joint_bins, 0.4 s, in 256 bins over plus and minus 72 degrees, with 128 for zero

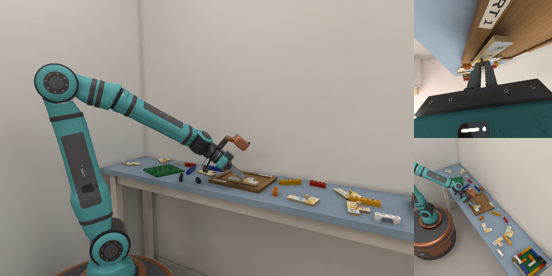R joints 41 -16 136 -61 25 77, 404 -411 52, 27 -73 -63, 94 35 0, 10. Camera -596 -708 373, 90 41 -15, 42 -91 0

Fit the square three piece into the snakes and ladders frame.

128 129 129 125 127 131 1
